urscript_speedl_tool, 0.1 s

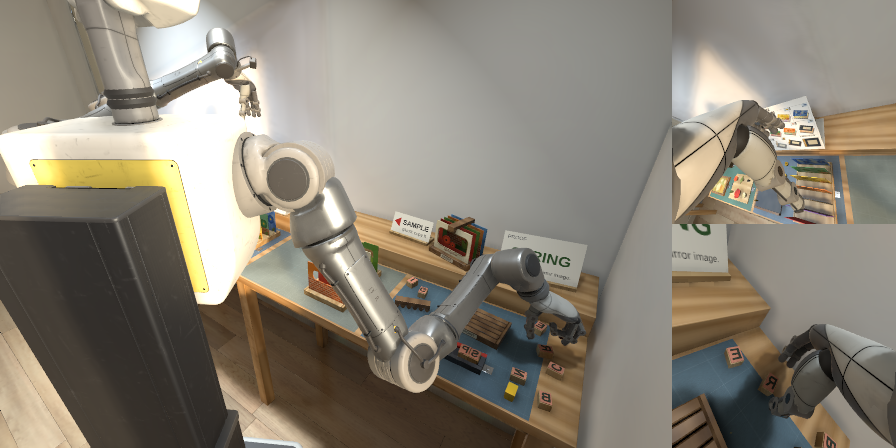R 500 635 610, 2 100 0, 97 -2 -23, 57, tips 13 14 134, 26 87 135, 7 87 135, -11 44 71. L -293 178 1165, 0 100 0, -11 0 -99, 104, tips 9 10 133, 25 -112 135, 6 -113 135, -11 -113 131. Base. Camera 701, -2 45 89, 100 3 0

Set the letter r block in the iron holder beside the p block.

speedl(in_tool([0.000, 0.018, -0.003, 0.00, -0.03, 0.10]), a=5) # right
rq_move(115) # right
set_thumb([0.000, 0.000, 0.000]) # right
set_index([0.000, 0.000, 0.000]) # right
set_middle([0.000, 0.000, 0.000]) # right
set_ring([0.000, 0.000, 0.000]) # right
speedl(in_tool([-0.002, 0.003, -0.002, 0.00, 0.00, 0.00]), a=5) # left
rq_move(0) # left
set_thumb([0.000, 0.000, 0.000]) # left
set_index([0.000, 0.000, 0.000]) # left
set_middle([0.000, 0.000, 0.000]) # left
set_ring([0.000, 0.000, 0.000]) # left
set_base([0.000, 0.000, 0.00])
